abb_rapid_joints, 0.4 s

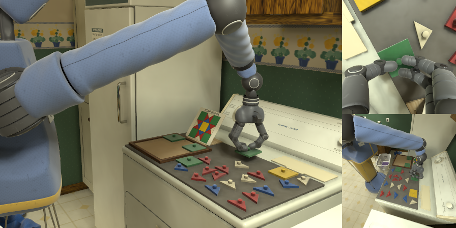R joints 117 15 -127 86 -62 28 -9, 868 -50 50, 1 1 -100, -98 19 -1, 4, tips 0 -15 159, 15 14 160, -15 9 159. Torso joints 646. Base. Camera 153 -1168 523, 33 91 -25, 94 -33 1
MoveAbsJ [117.4,14.6,-126.7,86.3,-61.5,27.7,-8.9], vmax, fine, tool0;
g_MoveTo 4.3;
Set_thumb [0.0,-15.0,158.6];
Set_index [15.2,14.2,160.1];
Set_middle [-15.2,9.4,159.1];
Set_torso [646.4];
Set_base [0.0,0.0,0.0];

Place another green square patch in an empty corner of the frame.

MoveAbsJ [119.8,15.8,-123.5,96.0,-62.1,25.6,-0.3], vmax, fine, tool0;
g_MoveTo 1.6;
Set_thumb [0.0,-14.3,158.0];
Set_index [15.2,11.5,159.2];
Set_middle [-15.2,10.0,159.0];
Set_torso [645.6];
